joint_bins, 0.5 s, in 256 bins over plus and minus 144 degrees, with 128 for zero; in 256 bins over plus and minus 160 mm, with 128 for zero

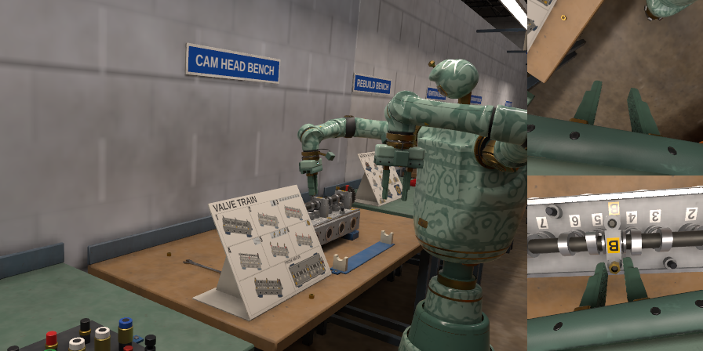R joints 99 49 -99 97 -112 102 -130, 470 -247 198, -12 8 -99, 57 82 0, 22. L joints 128 66 -112 106 -114 115 -105, 433 363 316, 0 0 -100, -97 26 0, 36. Torso joints 368. Base. Camera 944 1445 534, -16 -97 -16, -99 15 6

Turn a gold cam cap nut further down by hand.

129 128 127 132 124 127 132 52 128 128 128 128 128 128 128 83 128 128 128 128
